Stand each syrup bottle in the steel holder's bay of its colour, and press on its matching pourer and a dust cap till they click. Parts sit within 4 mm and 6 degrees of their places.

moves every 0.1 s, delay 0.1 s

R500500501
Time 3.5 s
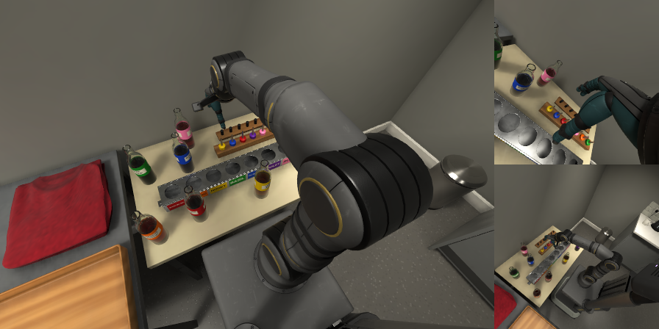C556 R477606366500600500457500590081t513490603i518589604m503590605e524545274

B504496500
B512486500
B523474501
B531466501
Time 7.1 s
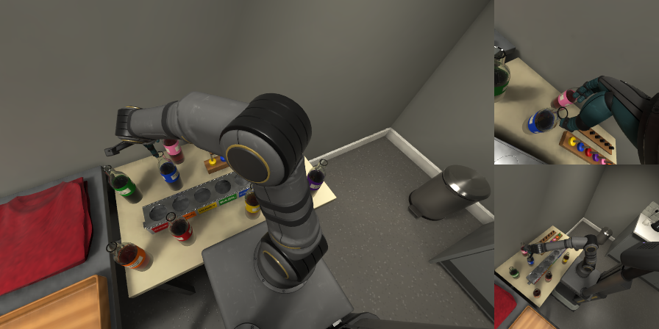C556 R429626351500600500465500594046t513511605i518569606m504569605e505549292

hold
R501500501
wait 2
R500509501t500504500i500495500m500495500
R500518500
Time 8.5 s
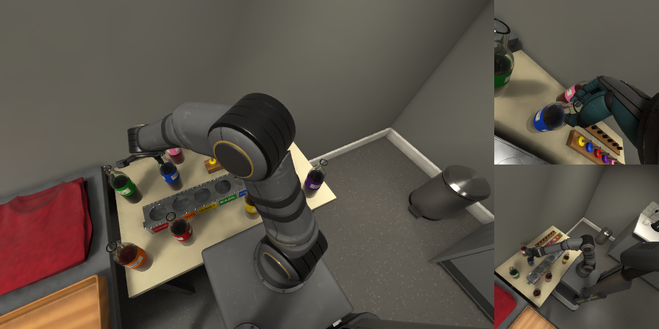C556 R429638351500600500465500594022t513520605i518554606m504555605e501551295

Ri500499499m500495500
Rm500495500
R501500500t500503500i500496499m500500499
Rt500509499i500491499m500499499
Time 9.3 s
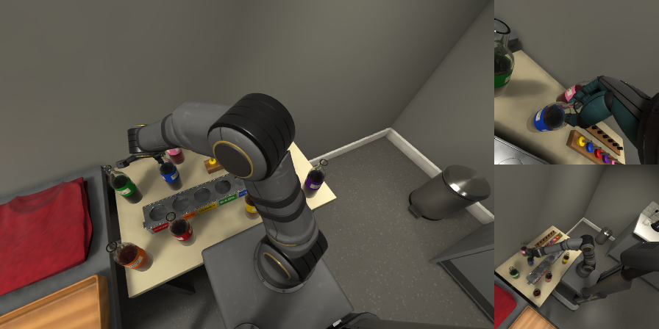C556 R429638351500600500465500594018t513520604i518551606m503551605e501551295

R501495501
R501490501
R500483500
R500476500t501515496i499489495m500496498
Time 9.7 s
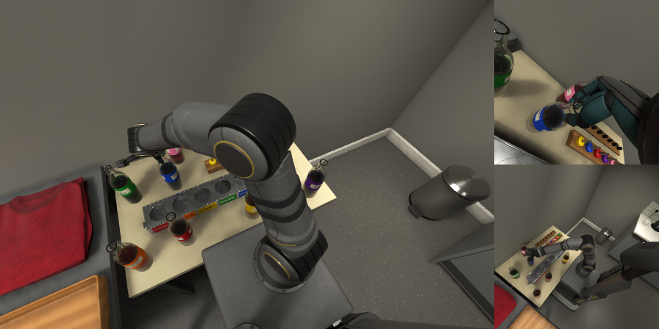C556 R430636351500600500465500594018t513520605i518551607m503551605e502551294

R501469500t501517496i499487495m500495498
R501466501t502518495
R503469500m501495498
R506475501500498500500i499487495
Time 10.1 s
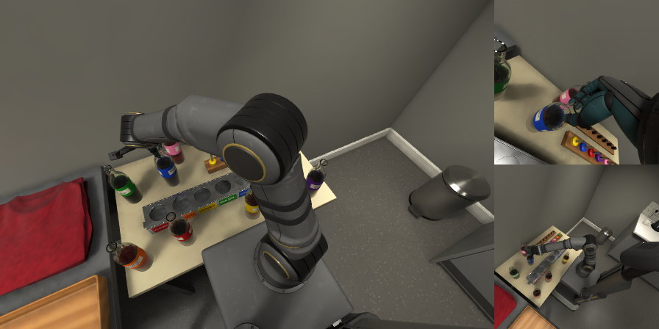C556 R430626351500600500465500594018t512520605i518550606m503551605e505549292

R512484500500497500500
R517491501500495500500
R526497500500492500500
R533499501500489499500
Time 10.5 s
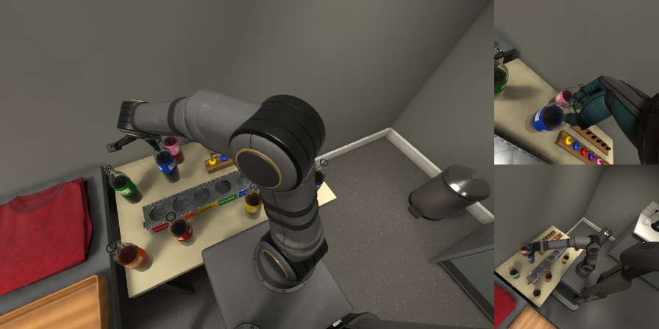C556 R434621351500600500461499592018t512520605i519550606m504551605e510547288

R541499500499486499500
R544498500499483500500
R548498500499481500500
R549498501500480500500
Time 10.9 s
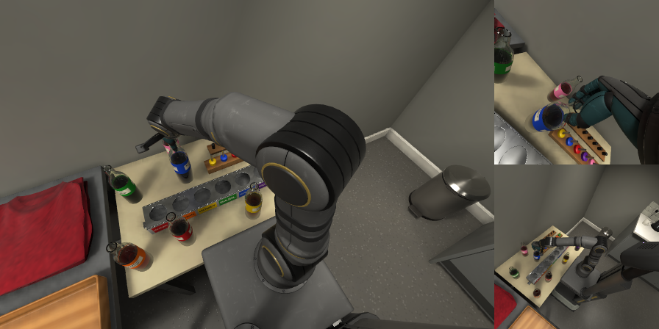C556 R448622351500600500445500584018t512520605i519550606m504551605e518545279

R548498501500479500500
R547498501500479500500
R547498500500478500500
R548499500500478499500
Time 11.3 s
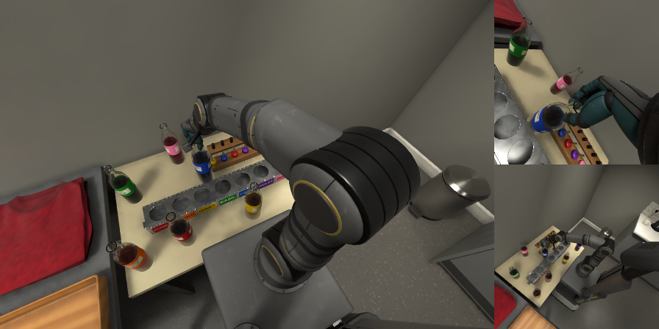C556 R465622351500600500426500568018t512520605i519550606m504551605e525545274

R547498500500479500500
R546498501500481500500
R542498501500484500500
R538499501500486499500
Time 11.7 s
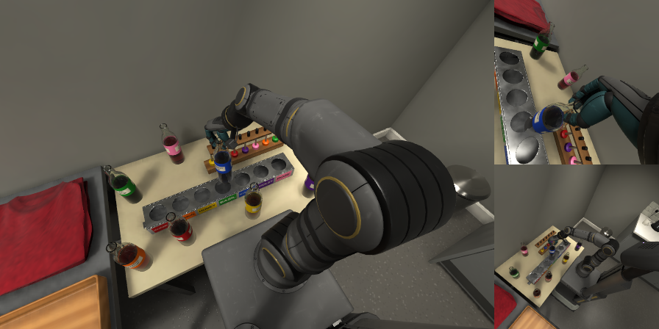C556 R482621351499600500412499548018t512520604i519550606m504551605e529545272

R531499500500489499500
R524500501500492499500
R516503500500495499500t503518495
R510506501500497499500
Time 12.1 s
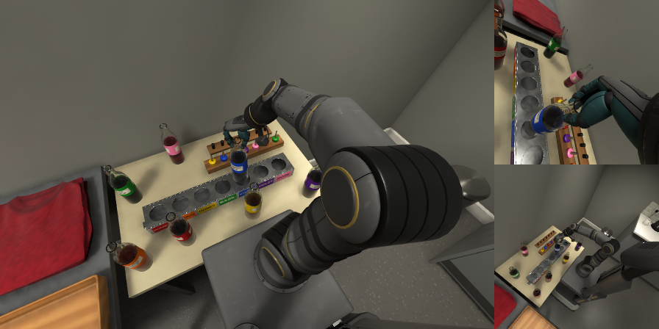C556 R492622351499600500407499536018t512520604i519550606m504551605e530545273

R505505500
hold
hold
hold
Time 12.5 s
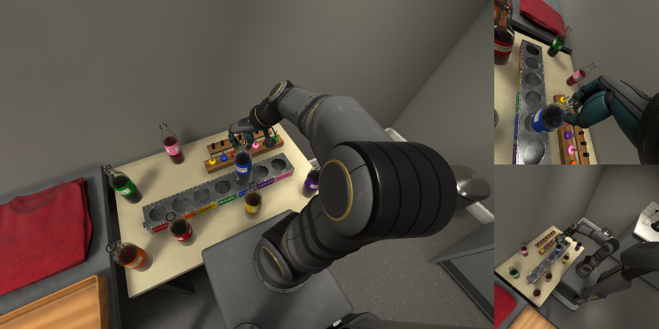C556 R494624351500600501406500534018t513520605i519550606m504551605e529545274

hold
hold
hold
R499499501
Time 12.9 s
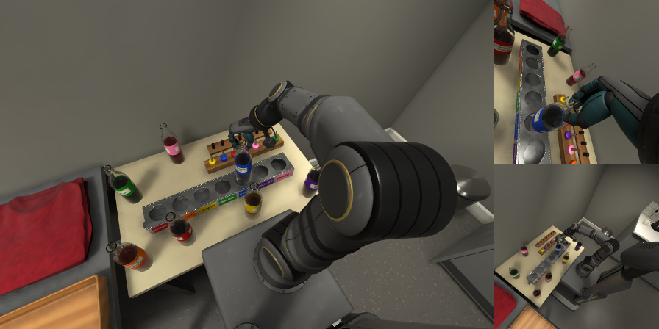C556 R494624351500600501406500534018t513520605i519550606m504551605e529545274

hold
hold
hold
R500499500
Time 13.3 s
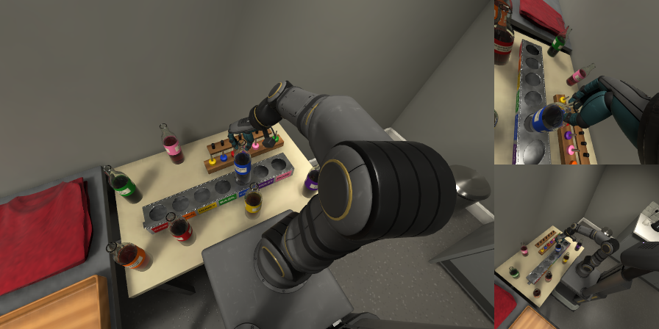C556 R494624351500600501406500534018t513520605i519550606m504551605e529545274

hold
R499500499
R498501499
R498502499
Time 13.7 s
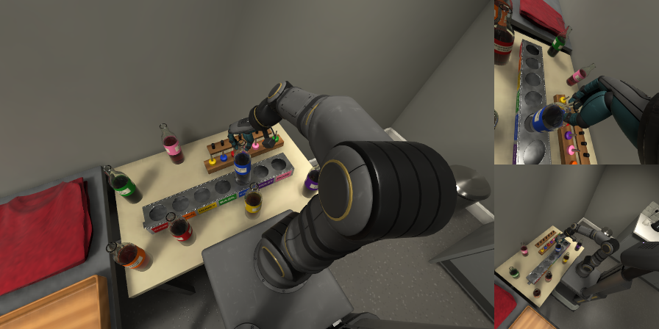C556 R494624351500600501406500534018t513520605i519550606m504551605e529545274

R499502500
R499504500
R500505500
R500505500
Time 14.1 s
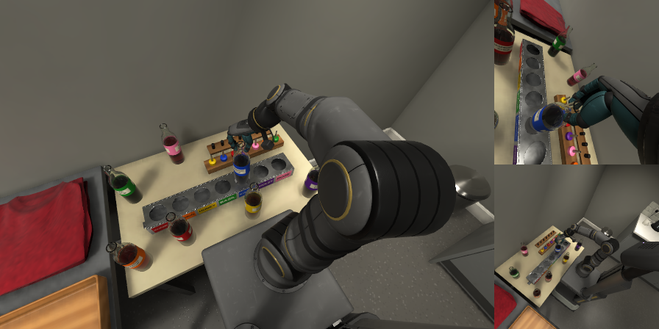C556 R493626350500600501406500534018t513520605i519550606m504551605e529545275

R500504501
R500502501
hold
hold
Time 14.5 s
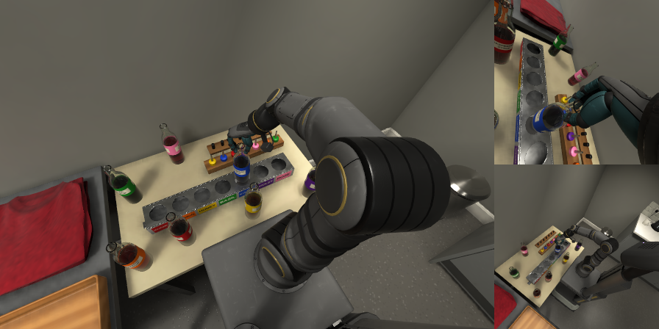C556 R493627350500600500406500534018t513520605i519550606m504551605e528545275

hold
R500504500
R501510500
R501516500
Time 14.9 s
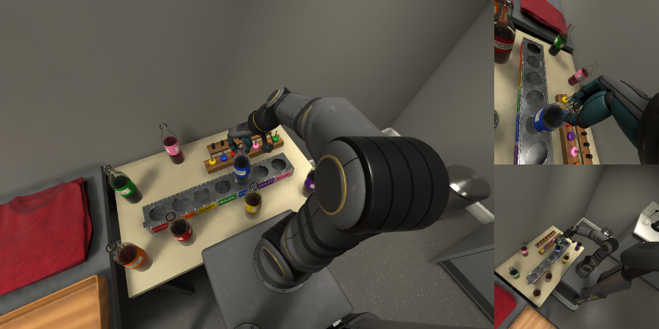C556 R493628350500600501406500534018t513520605i519550606m504551605e528545276

R501518501
R501517501
R501513501
R501508500
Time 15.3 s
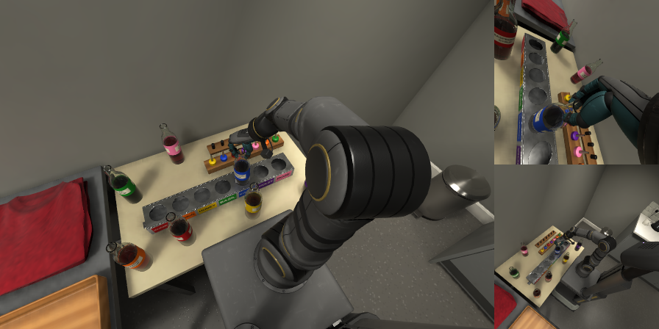C556 R494635350500600501406500534018t513520605i519550606m504551605e526545280

R500505500
hold
hold
hold
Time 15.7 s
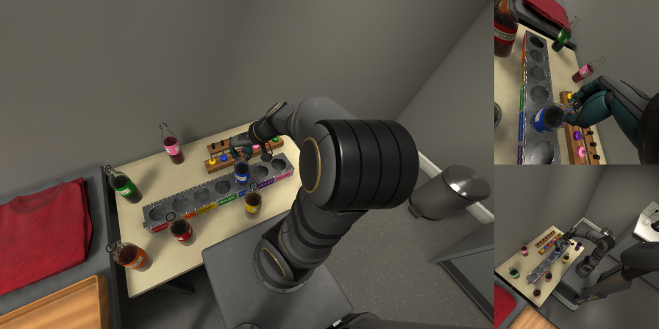C556 R493637350500600501406500534018t513520605i519550606m504551605e525545281

R500501501t502509498i499493498m500497499
R500500501t499500500i500499500m500499500
Rt500499500i500501500m500501500
Rt500499500i500502500m500502500
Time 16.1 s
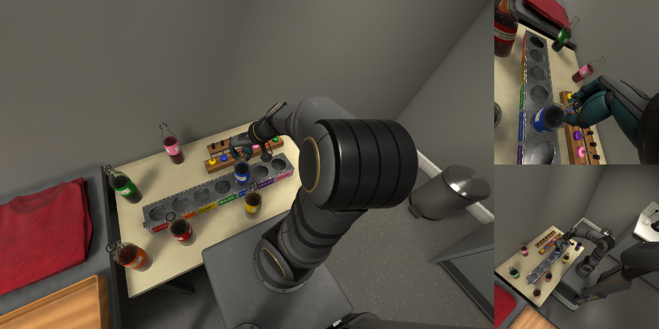C556 R493637351500600501406500534020t513518605i519551606m504551605e525545281

R500499500t500499500i500503500m500503500
R500497500t500498500i500503500m500503500
R501488500t500493499i500511499m500510500
R501478500500499500500t500489499i499515499m500515500
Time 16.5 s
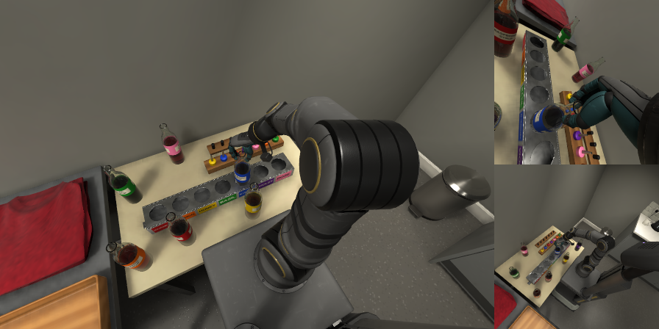C556 R493636350500600501406500534026t513516605i519554606m504554605e526545280

R503472494500494500500t500492500
R505474487499488500500t500498500
R507482481499483500500t500502500
R508490478499480500500
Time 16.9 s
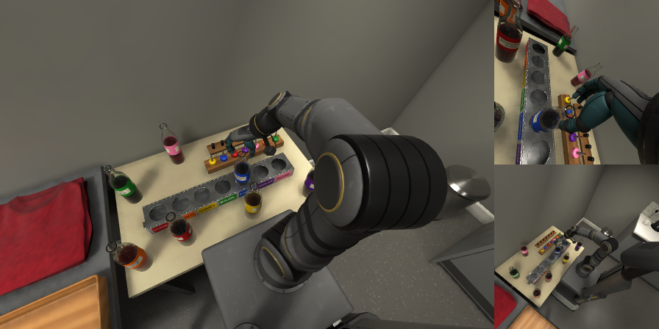C556 R495627347500600500403500525048t513508604i518568605m504568605e530545274

R508495478500478500500
R508496480500478500500
R507497481499478500500
R507497482499478500500
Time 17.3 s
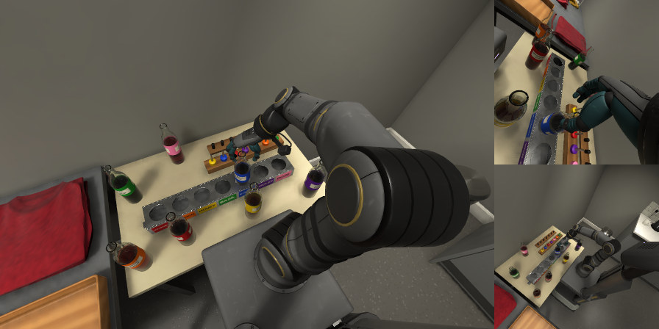C556 R497625340500600501400500502046t513510604i518568605m504568605e531546272

R507497482499478500500
R507496482500478500500
R507496481500478500500
R507496480500478500500
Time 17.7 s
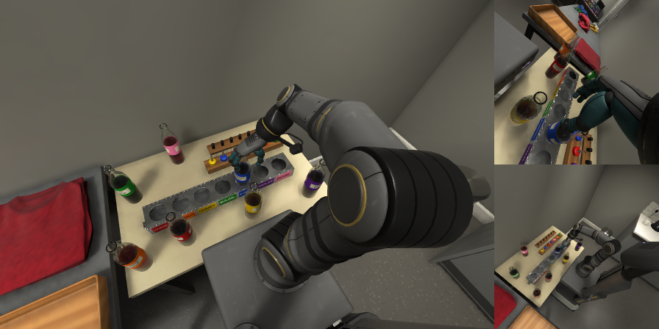C556 R500624333500600501404500472046t513510604i518568605m504568605e532546272

R508496478499478500500
R508497477499479500500
R507503481499484500500
R505508488500490500500
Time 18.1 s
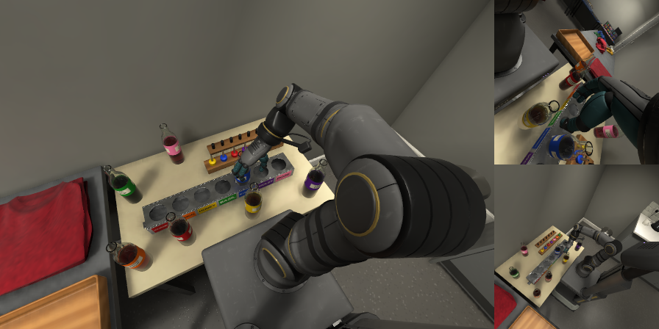C556 R503623325500600500415500448046t513510604i518569605m504568605e534546269

R502508495500495499500
R501504499
R500501500
hold
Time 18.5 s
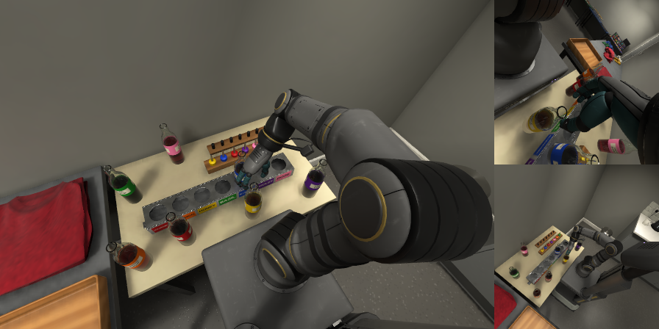C556 R504625322500600500419501442046t513510604i518569605m504568605e534546270

hold
R500509501t500504500i500497500m500497500
R501519501t500506500i500495500m500495500
R501526500i500495500m500495500
R501526501t500504500i500495500m500495500
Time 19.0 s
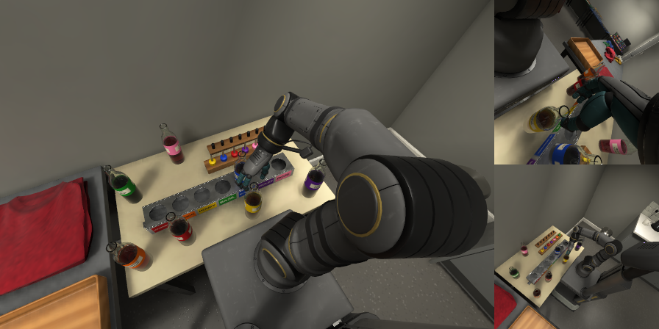C556 R504629322500600500418500442039t513514604i518565605m504565605e532546272

R500522500t500504500i500495500m500495500
R500517501i500495500m500495500
R500510501t500504500i500495500m500495500
R500505501t500504500i500495500m500495500
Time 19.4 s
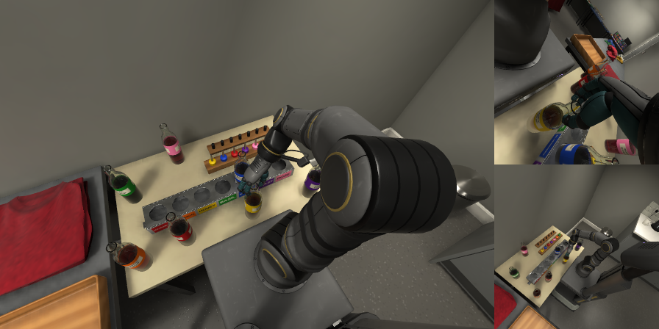C556 R504637322500600500418500442029t513518604i518559605m504559605e529545277

Rt500504500i500495500m500495500
Rt500504500i500495500m500495500
R500500501t500501500i500499500m500499500
Rt500505499i500496499m500498499
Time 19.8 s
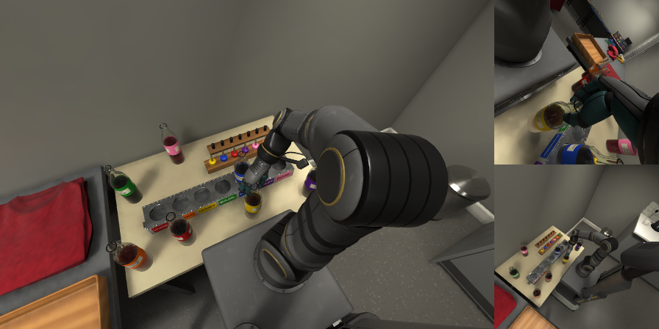C556 R504638322500600500418500442021t513521605i518555606m504554606e529545277

Rt501512497i500493497m500497498
Rt501516495i499489496m500495497
Ri499490497m500495498
Rt500510498i499493499
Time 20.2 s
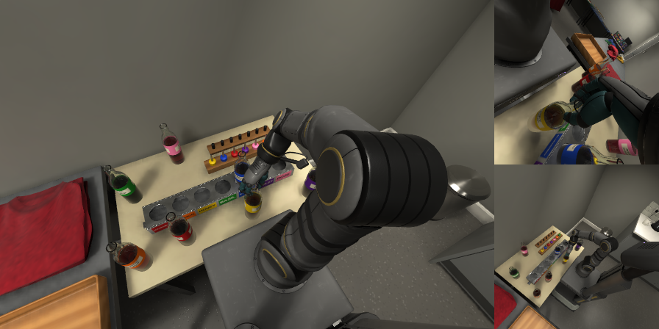C556 R504638322500600500418501442019t513523604i518554605m503554605e529545277

Ri500493498
R500499501
R500496501
R500490501
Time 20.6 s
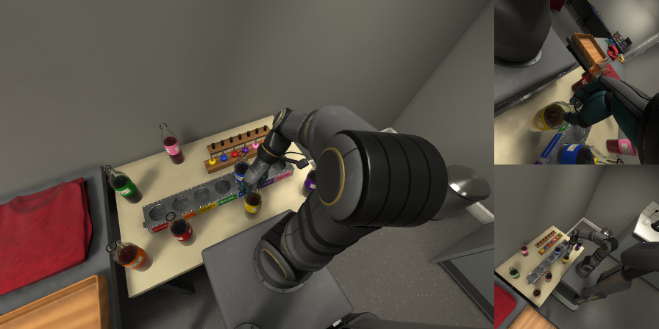C556 R504638322500600500418501442019t513522604i518553605m503554605e529545277

R500483501t501512497
R500476500t501514496i499493498
R500470500t501515495i499492497m500494498
R500467501t501516495i499491497
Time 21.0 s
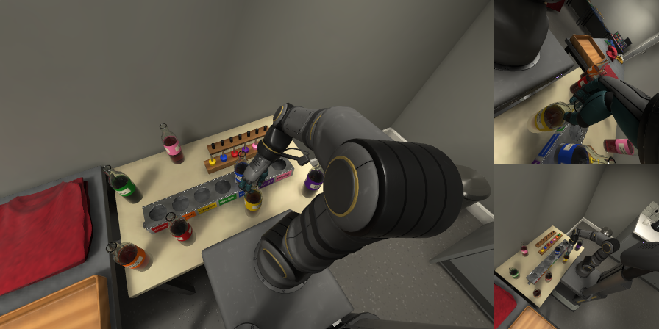C556 R504633322500600500419501442019t513522604i518553605m503554605e531546274

R498470502
R495475502
R488484503499501501500
R482492505
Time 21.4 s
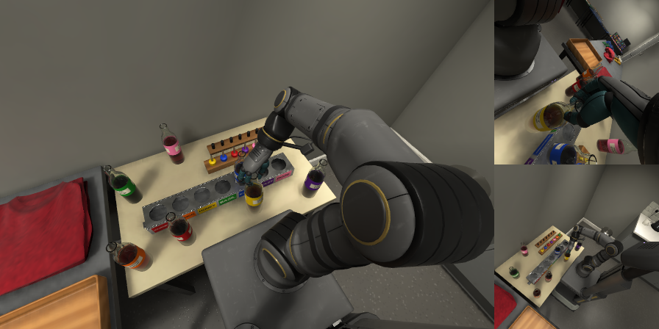C556 R503622322500600501418501442018t513523604i518553605m503554605e535547268

R472498508500502500500
R463499511500502500500
R454499513500503500500
R448499514500503501500
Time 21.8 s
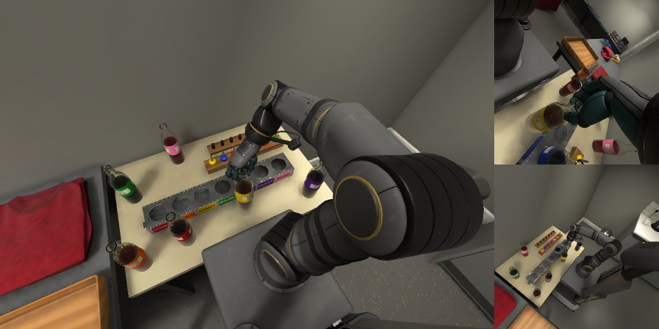C556 R492621325500600500417500444018t513523604i518553605m503554605e531546274

R445499515500503501500
R445499515500503501500
R449499514500503500500
R455499512501503500500
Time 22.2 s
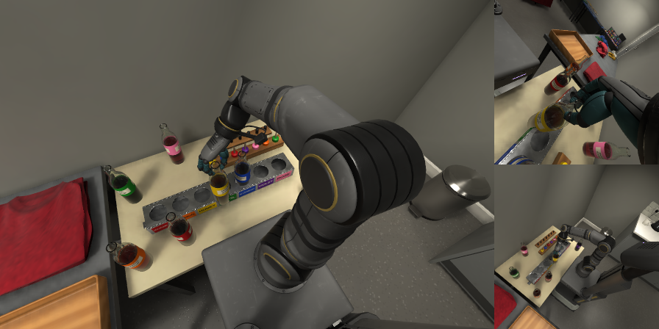C556 R473621330500600499415500447018t513523604i518553605m503554605e522545282

R465498510
R475499508501502501500
R484502505
R490505503t500514496m501493497
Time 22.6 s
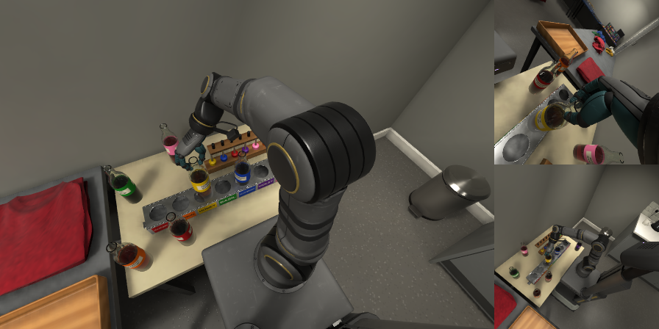C556 R461622333501600500414501449018t513523604i518553605m503554605e516546286

R496504502
R499502501
hold
hold
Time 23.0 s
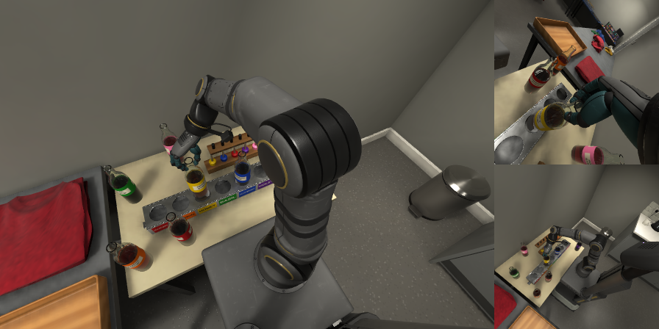C556 R459623334500600500414500449018t513523604i518553605m503554605e515546287

hold
hold
R501500500
R502501500
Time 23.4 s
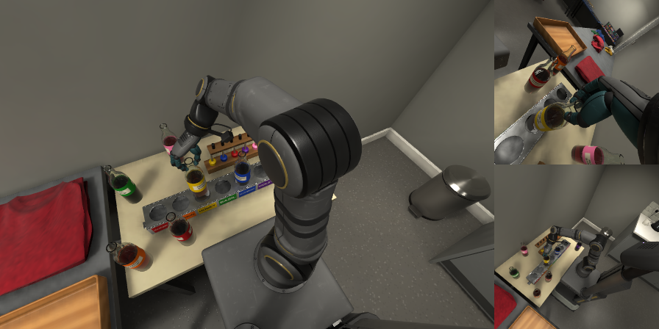C556 R459623334500600500414500449018t513523604i518553605m503554605e515546287

R502503500
R502504500
R501505500
R501505500
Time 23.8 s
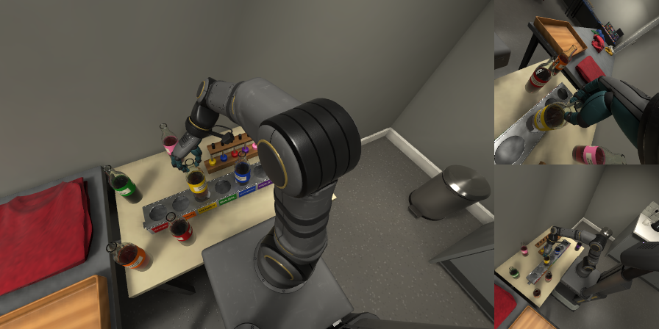C556 R459625333500600500414500449018t513523604i518553605m503554605e515546287

R501504501
R501502501
hold
R500499500
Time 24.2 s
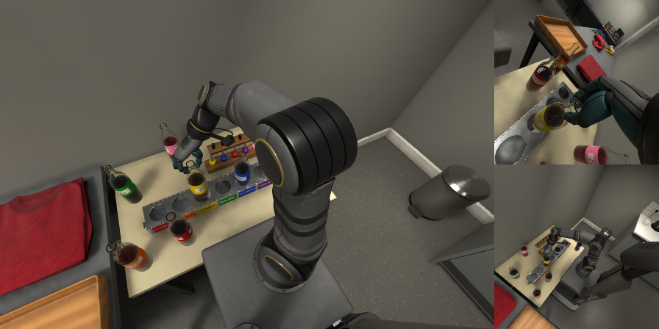C556 R460627333500600500414500449018t513523604i518553605m503554605e514546287

hold
hold
R501503500
R501509501
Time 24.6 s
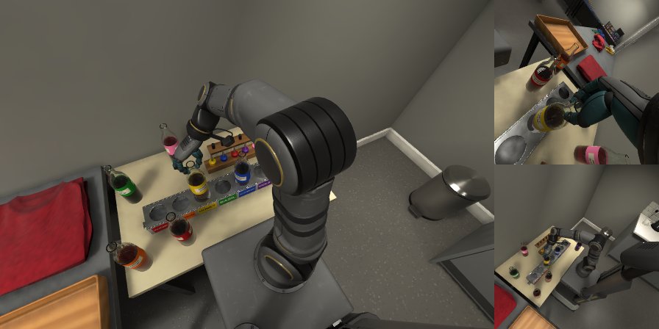C556 R459627333500600500414500449018t513523604i518553605m503554605e514546288

R500516501
R500518501
R500517501
R500513501
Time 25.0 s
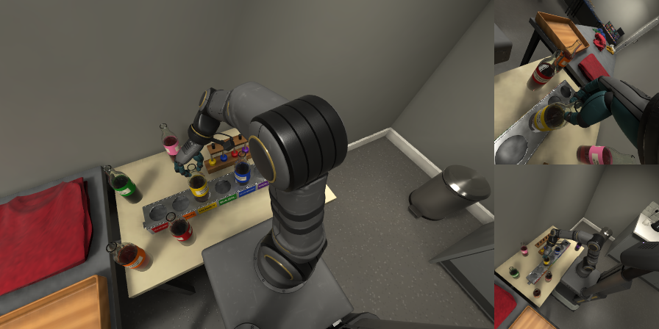C556 R459632333500600500414500449018t513523604i518553605m503554605e512547289

R500508501
R500505500
hold
hold
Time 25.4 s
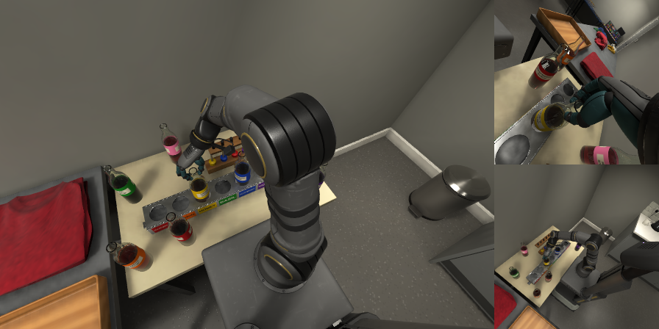C556 R459637334500600500414500449018t513523604i518553605m503554605e510547291

hold
R501500501t500511497i500494498m501494498
Rt500504499i500498499m500498499
Rt500499500i500501500m500501500
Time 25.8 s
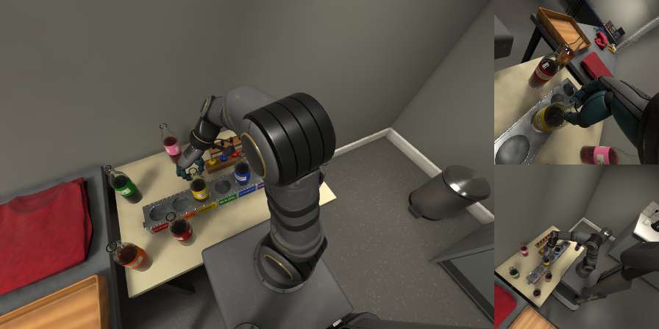C556 R459637334500600500414500449018t513523604i518553605m503554605e510548291

R500499501t500499500i500501500
Rt500499500i500502500m500502500
R500497501t500498500i500502500m500503500
R500488500t500495500i500506500m500507500
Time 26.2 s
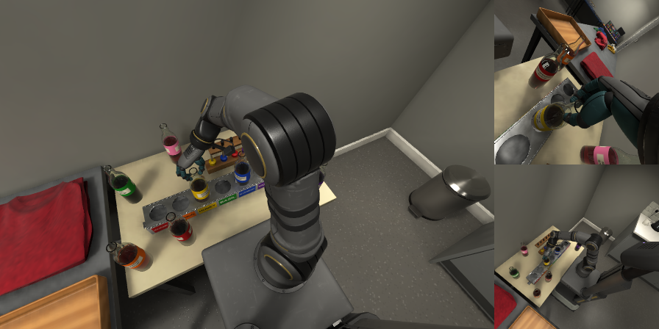C556 R459636334500600500414500449022t513521604i518555605m503556605e510547291

R500478499t500488500i500512500m500511500
R497472489500498500500i500511500m500510500
R494473478500496500500t500494500
R489480461499491500500i500503500
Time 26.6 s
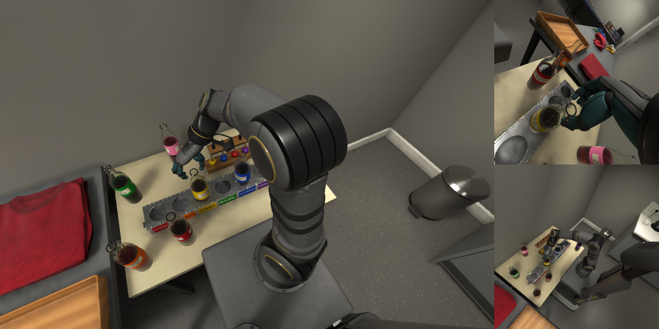C556 R459629332500600501414500448044t513510604i518566605m503567605e515546286

R486486450499488500500
R484491444499486500500
R484492446500487500500
R486494452500489500500
